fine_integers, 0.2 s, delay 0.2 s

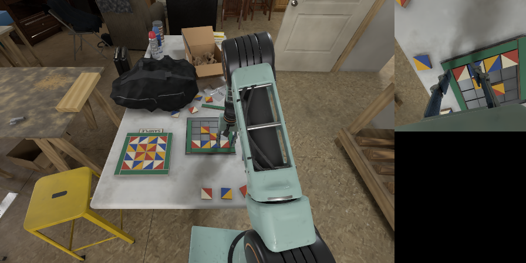R 547 44 64, 0 0 -100, -4 100 0, 58. Base. Camera -3 142 799, 64 6 -77, 9 -100 0
54688,4440,6424,596,-31362,29,5822,0,0,0

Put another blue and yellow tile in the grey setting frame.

51532,-5035,5672,-1061,-31313,-18,6141,-6,4,1
